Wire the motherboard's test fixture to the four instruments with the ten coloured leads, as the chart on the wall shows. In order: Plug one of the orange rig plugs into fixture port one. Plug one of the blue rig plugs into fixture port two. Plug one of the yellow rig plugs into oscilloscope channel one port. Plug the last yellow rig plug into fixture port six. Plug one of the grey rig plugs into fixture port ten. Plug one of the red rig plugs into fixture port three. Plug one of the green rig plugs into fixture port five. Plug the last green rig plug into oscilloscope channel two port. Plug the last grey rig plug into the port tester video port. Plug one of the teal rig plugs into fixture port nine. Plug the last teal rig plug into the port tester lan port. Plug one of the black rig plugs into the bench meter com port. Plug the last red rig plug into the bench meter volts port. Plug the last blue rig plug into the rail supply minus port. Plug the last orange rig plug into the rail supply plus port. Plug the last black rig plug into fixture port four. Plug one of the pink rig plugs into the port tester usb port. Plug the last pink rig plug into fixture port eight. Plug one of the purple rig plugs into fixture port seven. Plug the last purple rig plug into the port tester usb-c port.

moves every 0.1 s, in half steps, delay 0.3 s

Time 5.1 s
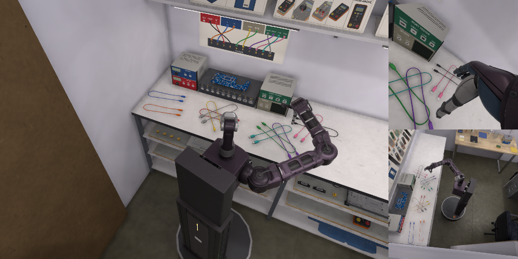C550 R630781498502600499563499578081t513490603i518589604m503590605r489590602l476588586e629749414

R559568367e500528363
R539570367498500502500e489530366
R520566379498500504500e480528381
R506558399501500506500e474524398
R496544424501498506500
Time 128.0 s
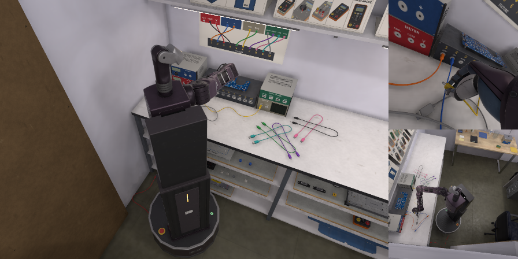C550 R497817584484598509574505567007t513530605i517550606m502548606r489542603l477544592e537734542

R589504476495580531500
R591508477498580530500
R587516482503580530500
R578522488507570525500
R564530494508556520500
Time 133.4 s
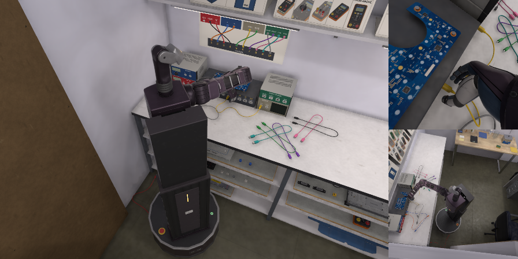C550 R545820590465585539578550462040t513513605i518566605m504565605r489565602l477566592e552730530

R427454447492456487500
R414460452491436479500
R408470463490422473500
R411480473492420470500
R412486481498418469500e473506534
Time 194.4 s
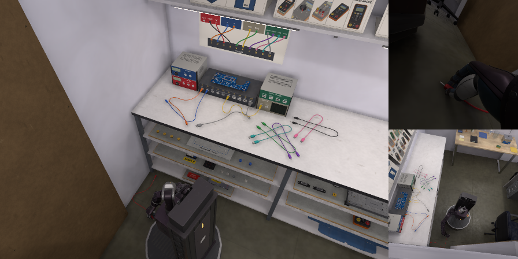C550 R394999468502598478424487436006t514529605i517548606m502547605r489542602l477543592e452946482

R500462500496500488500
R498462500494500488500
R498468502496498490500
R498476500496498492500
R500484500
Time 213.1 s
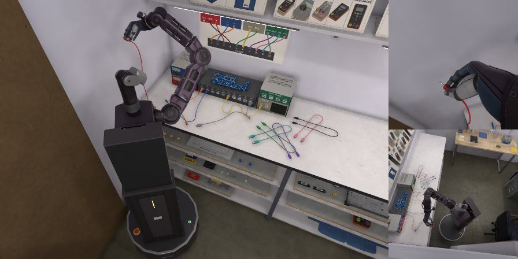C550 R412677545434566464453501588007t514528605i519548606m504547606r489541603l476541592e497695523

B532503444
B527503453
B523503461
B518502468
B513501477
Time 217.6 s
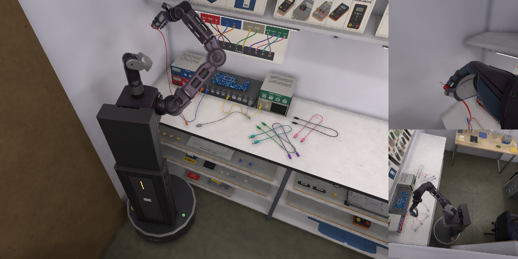C550 R440677569426566487483501599007t514528605i519548606m504547606r489541603l476541592e515695522

hold
hold
hold
hold
hold
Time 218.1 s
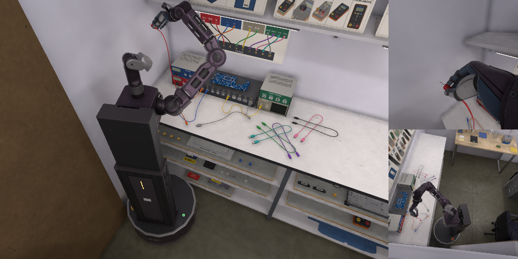C550 R440677569426566487483501599007t514528605i519548606m504547606r489541603l476541592e515695522

hold
hold
hold
hold
R479504505
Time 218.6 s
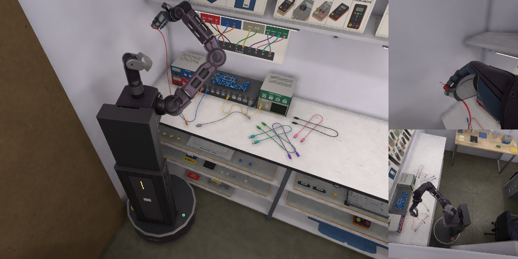C550 R440677569426566487483501599007t514528605i519548606m504547606r489541603l476541592e515695522

R460512511
R438524519500502500500
R423534525
R418554531500504500500
R420574530502506501500e479506527
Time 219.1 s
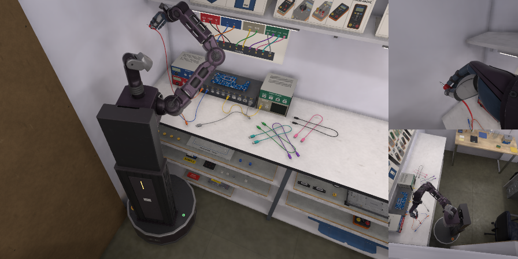C550 R436678571426566487483501599007t514528605i519548606m504547606r489541603l476541592e514695523

R440596523502506501500t501524491i497487495e498516517
R466610513502506501500t501526489i497485494m500491496
R497618505500506500500t502528487i498484493
R521618500499506497500
R542612493498506495500t501525489i499484494
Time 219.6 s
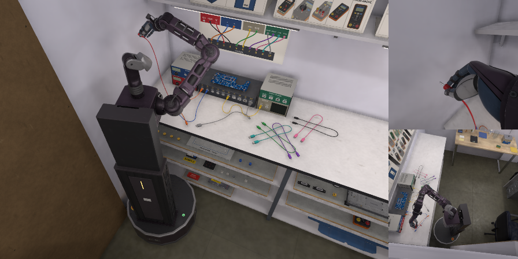C550 R420693578426566490487500599007t514528605i519548606m504547606r489541603l476541592e509696530

R558604490499508493500t501528488i497483493m501490496e555546466
R573592487501510489500e558542451
R583584485500510487500r500498500e557544444
R590580485500514487500l500499500e553546440
R589578486501516485500e550544436
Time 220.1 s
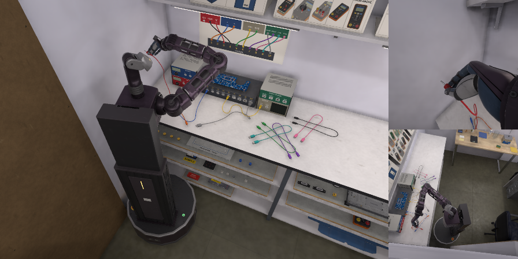C550 R428723578427568495493500600005t515530605i513549606m502546606r490540602l476541592e519707527

R586580487500522484500
R584584488498526483500
R580588491498534483500
R574592492499538481500
R568596496496544482500
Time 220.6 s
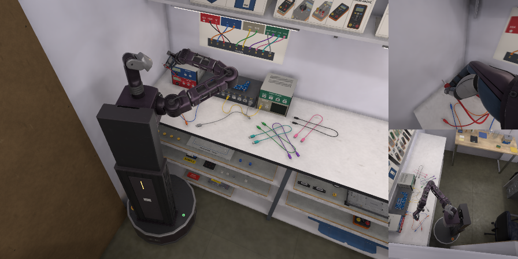C550 R450743574435576505507500600004t516530605i513549606m502545606r490539602l476540592e531718512

R566598499492550482500
R565600505486556484500
R564598507482560486500e492522528
R569598512474566493500e492518532
R574594515469570499500e487510536
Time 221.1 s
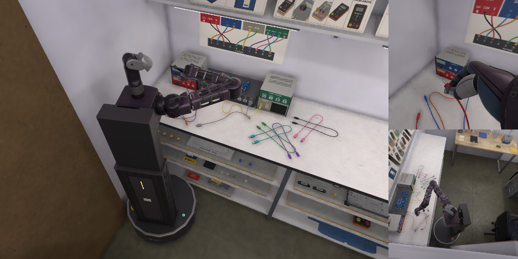C550 R469767573452585522542501591004t516531605i513550606m502545606r490538602l476540592e536728504

R578590519464574508500e487492536
R581586523462576516500e486490535
R583586526464580524500e489502528
R581586527471582530500
R574590531477584531500
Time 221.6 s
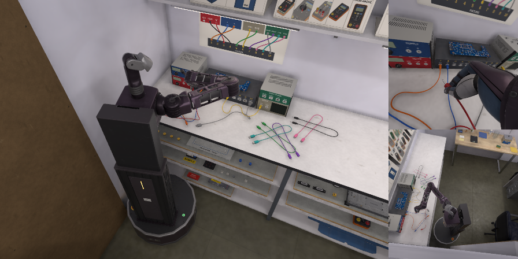C550 R488791576465591523584519551004t517531605i513550606m502545606r490538602l476540592e534732511

R564594532482582529500
R547586532489570521500
R532574529493556512500
R518554521496540507500
R510538515498528504500
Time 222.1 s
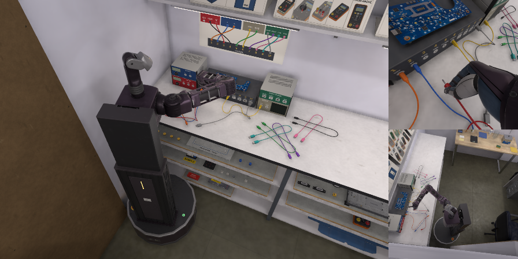C550 R506813584460587530587547482004t517531605i513550606m502545606r490538602l476540592e531737518

R503518506499514502500
R501506503t497523490i504482493m501493496
Rt496519492i504484494m501494497
Ri501484494
Rt499522492i496486495
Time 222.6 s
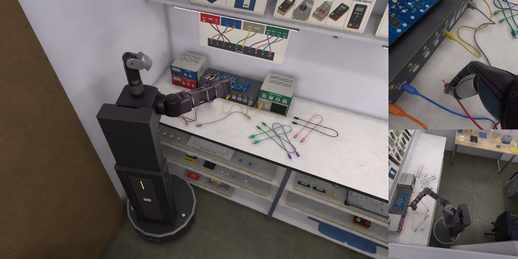C550 R511824588464585537576550458004t517531605i513550606m502545606r490538602l476540592e527744525

Rm501492496
hold
R498496499
hold
hold
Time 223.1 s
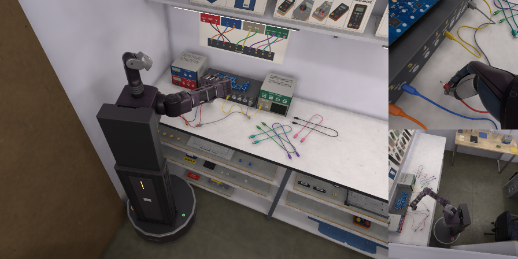C550 R511824588464585537576550459006t515529605i517549607m503546606r489540603l476540592e527745525

hold
R504498514504498497500
R510496528509498496500
R514496542513498493500
R516496547513498493500
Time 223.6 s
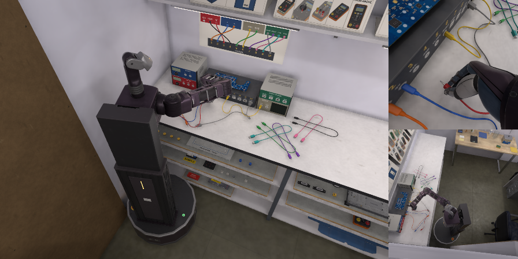C550 R511824589464585538576550459006t515529606i517549607m503546606r489540603l476540592e527744525

R516496542509498496500
R513498534505498498500t500523490i500484494
R510498524t500525490i500483494m501491496
R506498514
R502498510t499522491i500485494m501492496
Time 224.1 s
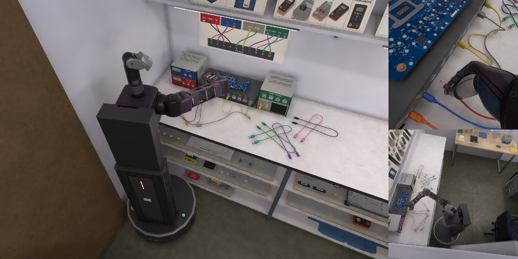C550 R515823598467584543579550464006t515529606i517549607m503546606r489540603l476540592e524746528

R501498507501500498500
R504500505
R506500506t500525490i498483494m501491496
Rt500528488i497482493
Rt501530486i497481492m501490495
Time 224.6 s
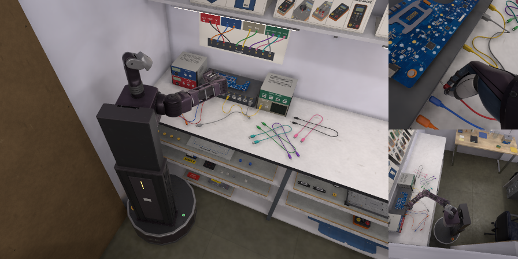C550 R517823602467584544579550465006t516529606i519549607m503546606r489539603l476540592e522747531

hold
hold
hold
R505498503
R508498506t503536481i501477490m502488494
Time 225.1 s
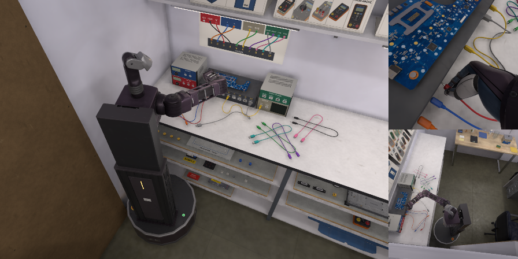C550 R517823603467583544579550465005t515529606i515548607m502545606r489539603l476540592e522747531

R508498511t503538479i501477489
R508500515t504539479i500476489
R508498518m504488494
R508498520
R508496520
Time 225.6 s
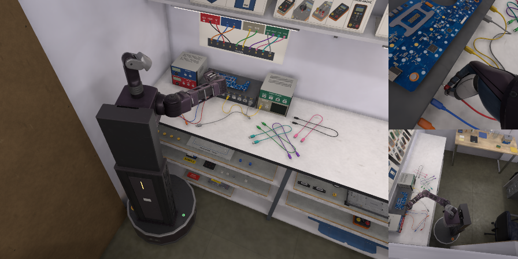C550 R518823603467583544579550465005t514529605i517548607m500545606r489540603l476540592e521747531

R506496519m500486493r502493496
hold
hold
R500496504t505539480r501494497
R499498497t503528487i499486494m498492495r500500499l499505501
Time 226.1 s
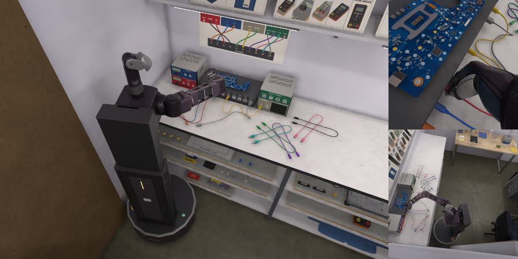C550 R519824605467584543579550465006t512528606i518547607m506547607r489541603l476540592e520748533

R498498495t501507497i499503499m499504499r500511500l498513501
R498496492t500491499i499509499m499512499r500518500l500523500
R498494490t499488499i499514499m499511499r501515499l501516500
R499490488t499487499i499513499m499511499r501508499l501508499
R498482487t499494499i500507499r501506499l501504499e510484494
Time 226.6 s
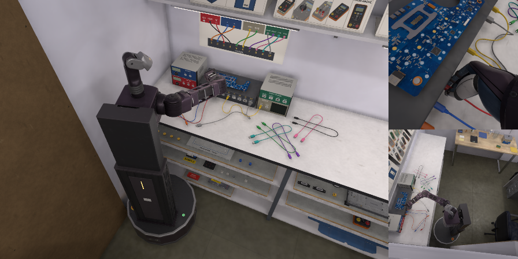C550 R519824605467583544580550466009t513528605i519549606m504549606r489547603l475548593e521748532

R500476484t500499500i500502500m500503500r500504500
R504476471i500499500
R509478457
R517478439
R523474419
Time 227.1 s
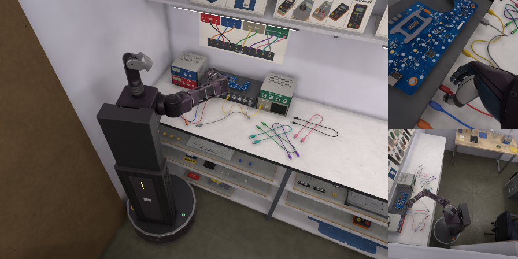C550 R519820602467583544579550465033t512517604i518562605m504562605r490561602l476563592e523745530

R528468401
R530464389
R533464384
R532464385
R527468399
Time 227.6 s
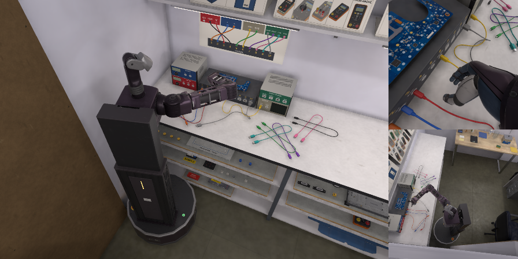C550 R524815586467583545579550465032t512517604i518561605m504561605r490562602l476563592e533741514

R522472416
R516480440
R511486458
R505494478
hold
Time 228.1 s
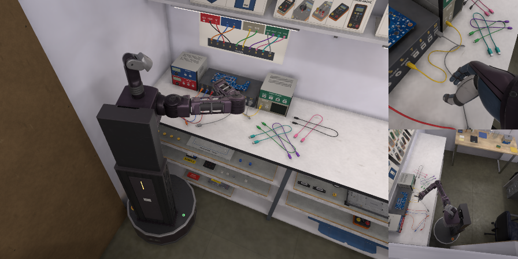C550 R532806559467583545579550465032t512517604i518561605m504561605r490562602l476563592e539738486

hold
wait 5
R500500500501498498500
R511504501503490495500
R528508499508474486500
R549510492513454475500
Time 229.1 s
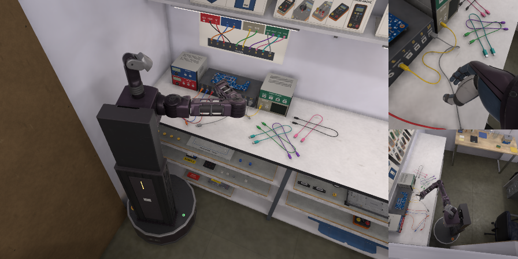C550 R533805555467583544579550465032t512517604i518561605m504561605r490562602l476563592e539738480

R568508482514436462500
R581504471509424448500
R583498458503418438500
R578492451497418433500
R567486452491426436500
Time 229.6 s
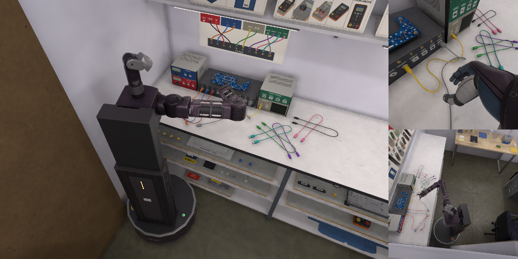C550 R540807554467585542590541487032t512517604i518561605m504561605r490562602l476563592e539739473

R551486459488442446500
R530490473491464466500
R513494489495484484500
hold
hold
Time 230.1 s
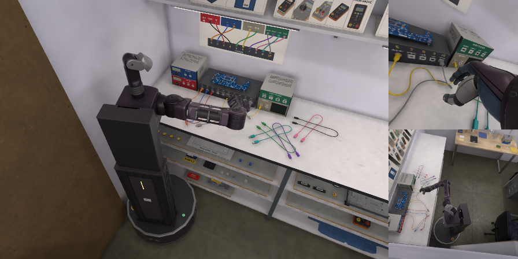C550 R560806542494597524585492552032t512517604i518561605m504561605r490562602l476564592e535737458

R497500501500500500500
hold
R504502497
R515504492
R533508486
R548514478
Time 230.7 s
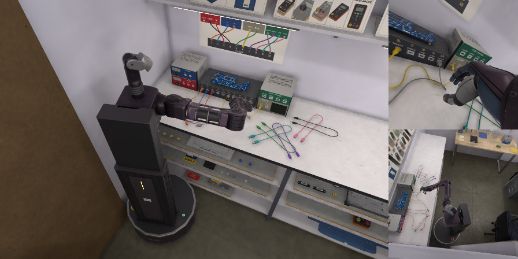C550 R562805540499598521580488559032t512517604i518561605m504561605r490562602l476564592e535736457

R562520469
R572526464
R577532462
R576540464
R570546467
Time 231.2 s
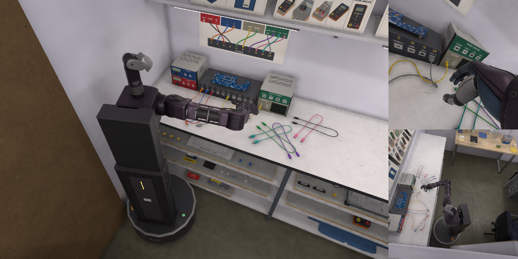C550 R571808536499598521580488559032t512517604i518561605m504561605r490562602l476564592e535735457

R552548475
R534546484
R516538491
R505524498
hold
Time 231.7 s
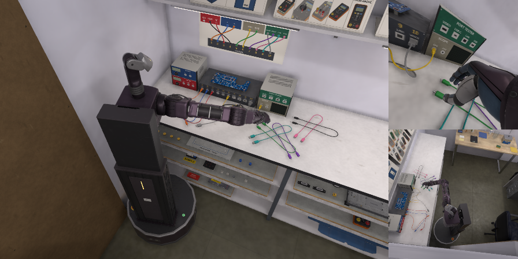C550 R590820527499598521580488559031t512517604i518561605m504561605r490562602l476564592e537737464

hold
R498500499
hold
hold
hold
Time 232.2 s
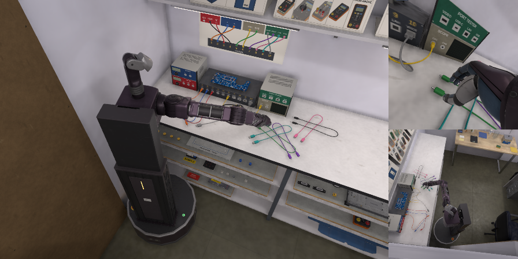C550 R591824526499598521580488559031t512517604i518561605m504561605r490562602l476564592e538740468

R491510504500494500500t500505500i500496500m500495500r500495500l500496500
R487518511500490500500
R488526514500488500500t500505500i500496500m500495500r500495500l500495500
R491528513501492498500t500504500i500495500m500494500r500495500l500495500
R494528506t500504500m500495500r500495500l500495500
R495526502t500504500i500495500m500494500r500495500l501494500
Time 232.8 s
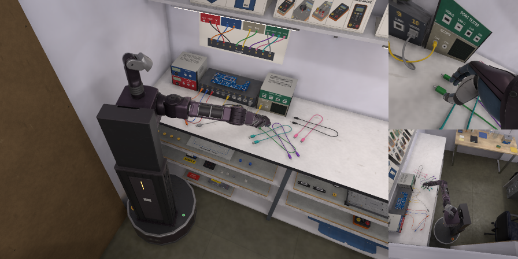C550 R590826526498598521578489562025t513521604i518558605m504558606r490558602l476561592e538741469

R495518502501498498500t500504500i500495500m500494500r500495500l501494500
R495510502t500504500i500495500m500494500r500495500l500494500
Rt500501500i500495500r500495500l500494500
Rt500502500i500499500m500498499r500494500l500494500
Rt501512496i500494497m500496497
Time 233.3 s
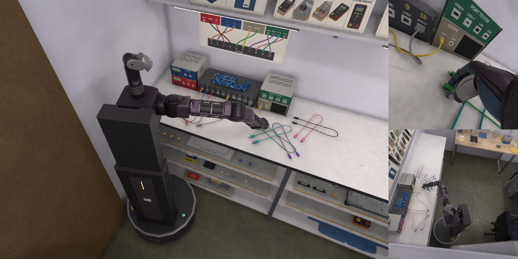C550 R590833528498598521575488565012t513526605i518552605m504550606r490551602l477553592e539743477

Rt502521491i499490495m500494496
Rt503526489i499486494m500491496r500498500
Rl500499500
Ri500486495
hold
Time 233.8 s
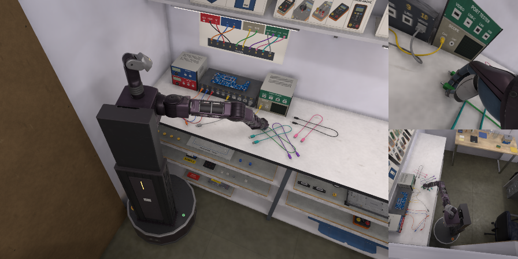C550 R589833528498598521575487565008t513528604i518550605m503549605r490544602l477545592e539743477

hold
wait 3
Re496506498
hold
hold
Re498504499
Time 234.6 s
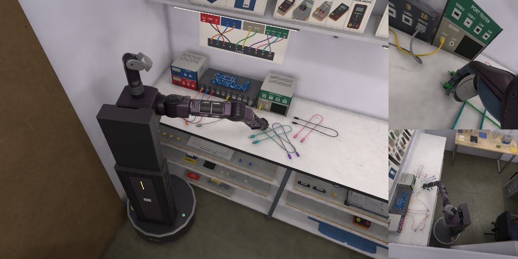C550 R590833528498598522575487565007t513529604i518550605m503548605r489543602l477544592e539743477

hold
Re497504501
Re497504501
Re498504499
Re498504499
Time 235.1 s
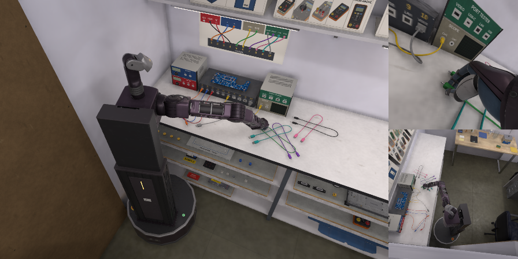C550 R590833528498598521575487565007t514529604i518550605m503548606r489543602l477544592e539744476

Re497504501
Re499504502
Re499504502
Re499504502
Re499504502
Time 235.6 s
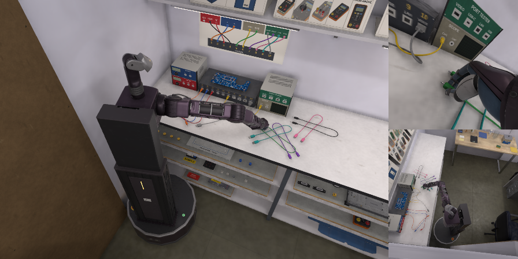C550 R590833528498598521575487565007t514529604i518550605m503548606r489543602l477544592e539744475

Re499504502
Re499504502
R497500501502502501500e500502500
R498482504510506503500e499492493
R502460510520512506500e498482483
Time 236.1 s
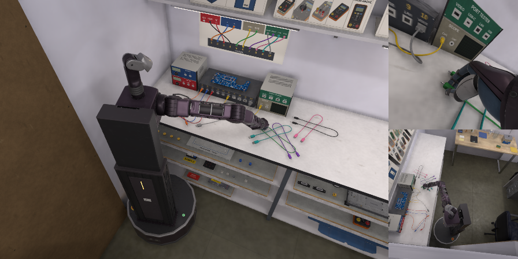C550 R590833528498598521575487565007t514529604i518550605m503548606r489543602l477544592e538744475

R507438524527522512500e499476481
R511428538531532519500e499480486
R506440544528534524500e500486496
R498458542520532526500e500494500
R494470540514528528500e500498504
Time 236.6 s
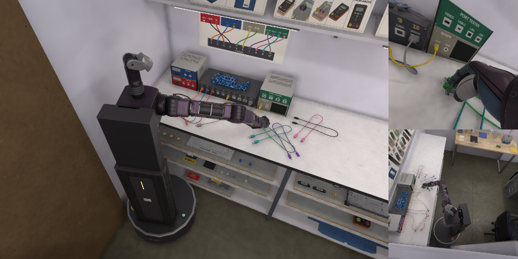C550 R591826530496595532580484557007t514529604i518550605m503548606r489543603l477544592e538742472

R494472537513528527500e501502507
R489472537512528529500e501500507
R479478539507528529500e502500505
R470484539505528530500e501502507
R469486540506528531500e501502512
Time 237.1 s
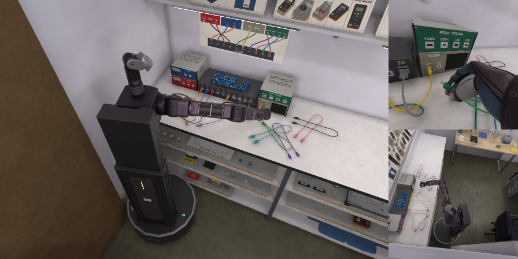C550 R592815541487585550595496532007t514529604i518550605m503548606r489543603l477544592e538740472

R460486545503532536500e500504516
R433486562495540547500
R403492575486546552500
R381498579473544542500
R377506568465536527500
